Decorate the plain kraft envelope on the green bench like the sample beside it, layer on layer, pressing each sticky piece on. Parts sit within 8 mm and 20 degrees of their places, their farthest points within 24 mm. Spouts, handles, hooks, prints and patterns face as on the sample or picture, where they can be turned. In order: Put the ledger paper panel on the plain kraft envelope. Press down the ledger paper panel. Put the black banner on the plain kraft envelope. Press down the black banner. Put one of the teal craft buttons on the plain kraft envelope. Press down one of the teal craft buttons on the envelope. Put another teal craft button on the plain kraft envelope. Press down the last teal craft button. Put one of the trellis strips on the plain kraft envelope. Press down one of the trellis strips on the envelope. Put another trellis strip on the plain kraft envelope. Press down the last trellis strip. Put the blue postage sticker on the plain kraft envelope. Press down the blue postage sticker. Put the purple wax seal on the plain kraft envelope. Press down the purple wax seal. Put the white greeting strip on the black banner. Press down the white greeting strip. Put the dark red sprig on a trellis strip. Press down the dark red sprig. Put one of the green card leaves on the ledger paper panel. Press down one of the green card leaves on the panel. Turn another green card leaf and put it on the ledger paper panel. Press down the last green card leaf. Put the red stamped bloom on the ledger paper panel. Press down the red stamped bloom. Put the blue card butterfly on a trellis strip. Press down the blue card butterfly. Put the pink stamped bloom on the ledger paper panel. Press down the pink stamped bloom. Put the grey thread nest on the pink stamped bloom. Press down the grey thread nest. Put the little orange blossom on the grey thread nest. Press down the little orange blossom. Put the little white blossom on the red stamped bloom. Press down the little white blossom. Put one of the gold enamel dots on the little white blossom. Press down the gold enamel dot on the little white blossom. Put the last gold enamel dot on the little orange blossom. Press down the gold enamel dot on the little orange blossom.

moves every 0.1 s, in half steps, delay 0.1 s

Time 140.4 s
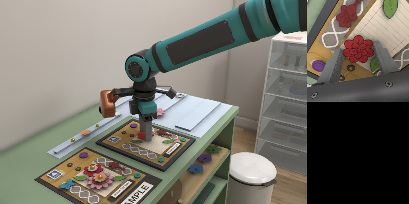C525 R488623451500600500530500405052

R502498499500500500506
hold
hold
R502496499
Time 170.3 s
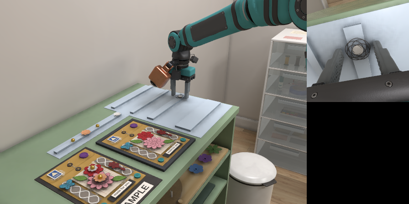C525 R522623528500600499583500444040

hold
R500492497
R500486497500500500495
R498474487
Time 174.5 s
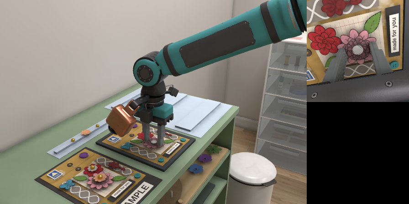C525 R495621438500600499583500444041

hold
R502494499
R502488499
R502486499
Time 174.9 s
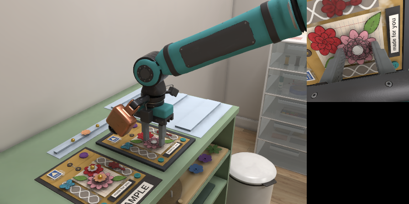C525 R495621438500600499583499444046

hold
hold
hold
hold
R502496499500500500462
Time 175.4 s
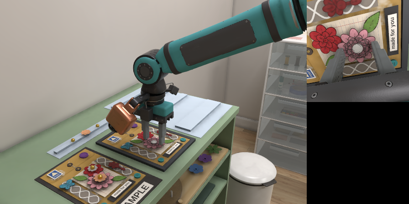C525 R495620438500600499583500444046

hold
hold
hold
hold
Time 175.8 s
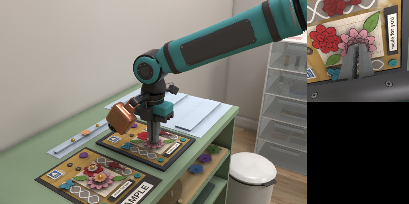C525 R495620438500600499583499444006

hold
R502502499
R502506499
R502510499
R500510500
R500508500
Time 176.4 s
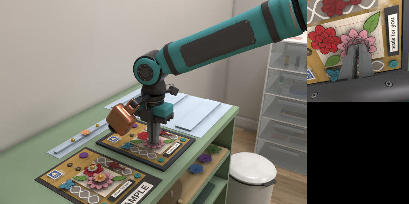C525 R495621438500600499583499444006

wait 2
R500490500
R498474501
R488464504
R474458509
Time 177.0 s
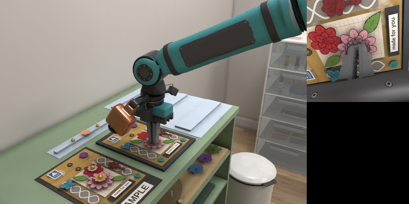C525 R495620438500600499583499444006

R447466516
R419476525
R395482533
R379488538
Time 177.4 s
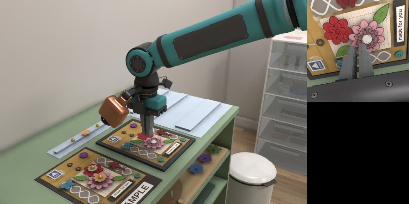C525 R489615440500600499583499444006

R371492541
R366496541
R366500541501500502500
R366502541
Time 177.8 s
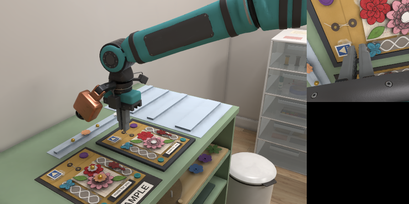C525 R470614446501600499583499444006

R375504540
R387506536
R407508529
R425508523
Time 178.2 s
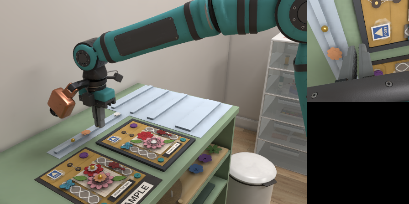C525 R450615453500600499583499444006

R447508516
R466504511
R482504506
hold
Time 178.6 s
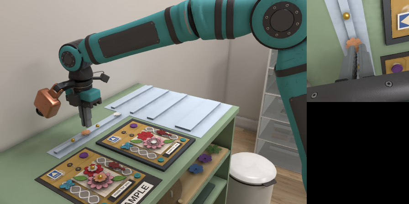C525 R440616456500600500583500444006

hold
R500498500
hold
hold
R502508499500500500538
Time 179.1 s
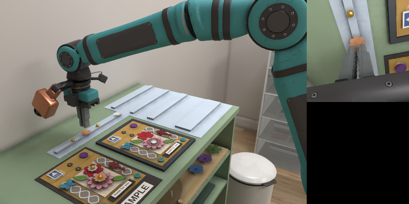C525 R439616456500600500583500444006

R502518499
R502528499
R500532500
R500528500
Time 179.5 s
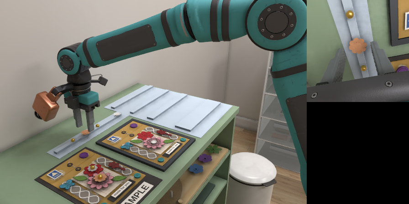C525 R439619456500600500583500444044

R502520499
R502512499
hold
hold
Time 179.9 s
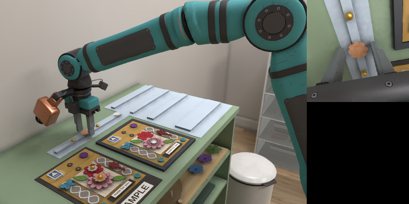C525 R439623456500600500583500444044

hold
hold
R502498499500500500485
hold
hold
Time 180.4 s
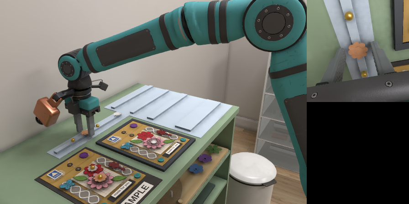C525 R439623456500600500583500444038

R502498499500500500495
R502496499
R502488499
R504480499
R516468495
R533462491
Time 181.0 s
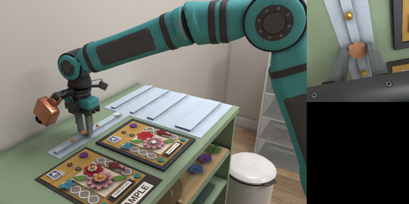C525 R439622456500600500583500444032

R559460482
R580462473
R602468467
R617476463
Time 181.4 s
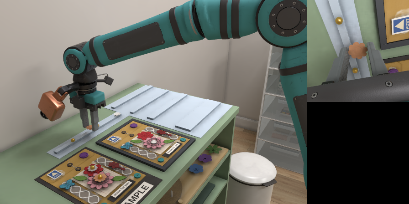C525 R445617454500600500583500444032

R625486460
R629492459
R631496458
R629498459
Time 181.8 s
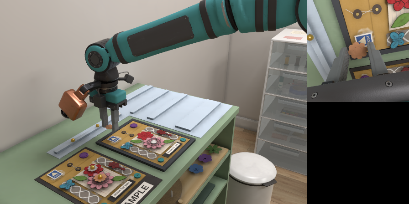C525 R463614448500600500583500444032

R623500461
R613502464
R599506469
R583510474
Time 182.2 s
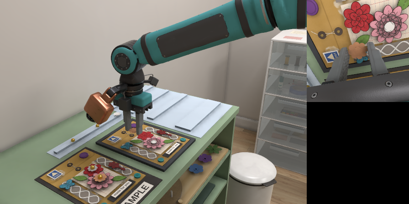C525 R482615443500600500583500444032

R565514480
R548516484
R532514489
R520512493
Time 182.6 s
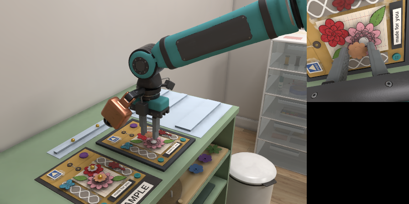C525 R493617439500600500583500444032

R509512496
R504514499
R502514499
R502510499
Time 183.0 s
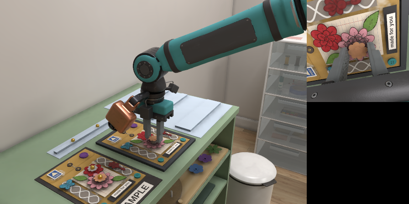C525 R495619438500600500583500444032

R502506499
hold
hold
hold
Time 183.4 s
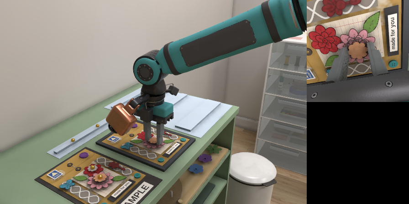C525 R495621438500600500583500444032

hold
R502498499500500500510
R502498499500500500506
hold
hold
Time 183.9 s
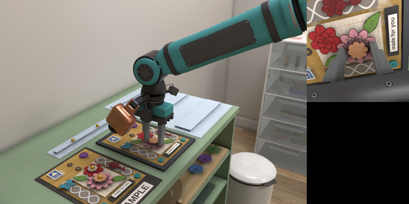C525 R495621438500600500583500444039

R502494499
R502486499
R502482499
R502484499
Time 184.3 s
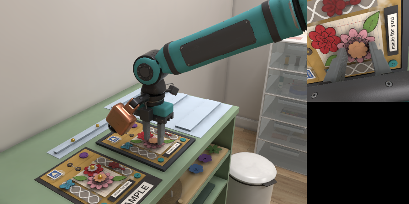C525 R495620438500600500583500444038

hold
hold
hold
hold
R501498502500500500470
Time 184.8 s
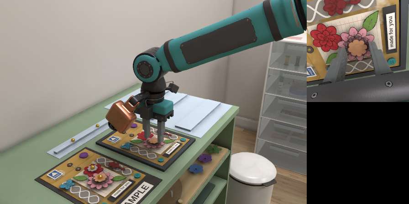C525 R495619438500600500583500444038

hold
hold
R502498499
R502500499
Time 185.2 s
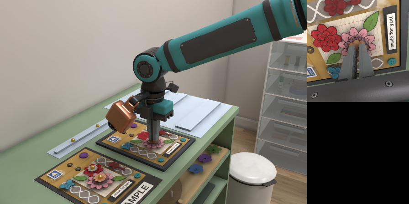C525 R495619438500600499583499444006

R502506499
R502510499
R502512499
R502508499
hold
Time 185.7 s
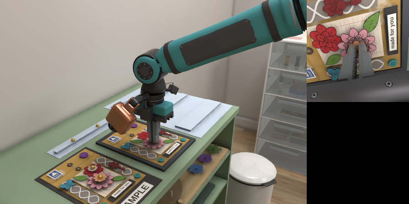C525 R495620438500600499583499444006

hold
R502490499
R500478500500498500500
R493468510500490500500
R485464526501480502500
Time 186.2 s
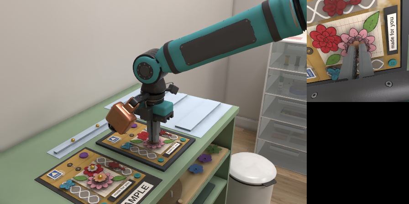C525 R495619438500600499583499444006

R468470551500472500500
R452478573500466500500
R437486596500462500500
R426490609500462500500
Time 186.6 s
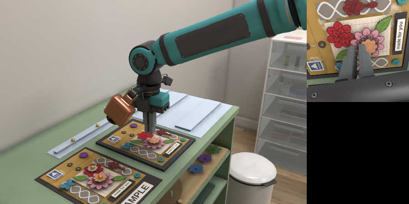C525 R491615444500600500589500455006

R422494620501462502500
R420496621501462502500
R420498624501460502500
R420500621502460499500
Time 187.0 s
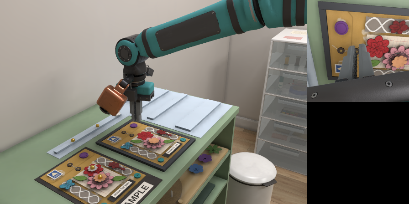C525 R480614461500600499597500474006

R426504615502460499500
R432508603502460499500
R444510586501462502500
R456510568501462502500
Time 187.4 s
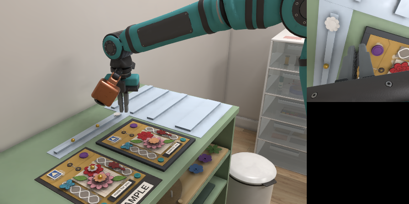C525 R468614479501600499600499495006

R467508547501464502500
R478506531501470502500
R487504517500478500500
R496500508
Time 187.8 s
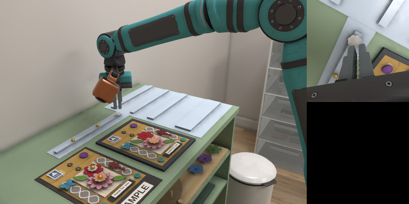C525 R461616489500600500599500516006

hold
hold
hold
hold
R500508497501500502532
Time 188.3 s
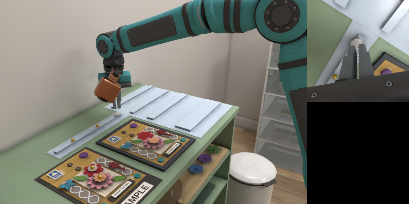C525 R461616490500600499598500519006

R499520496
R499528496
R499532496
R500526497
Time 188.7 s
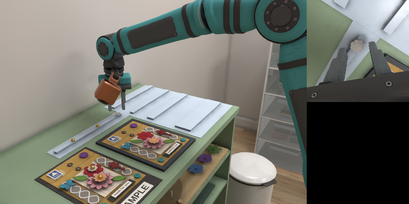C525 R461620489500600500598500519038

R500520497
hold
hold
hold
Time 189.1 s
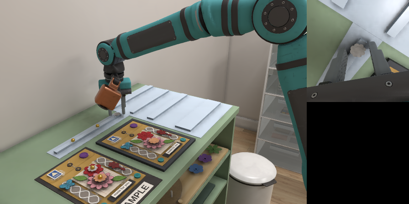C525 R461623489500600500598500519038

hold
R502498499500500500485
hold
hold
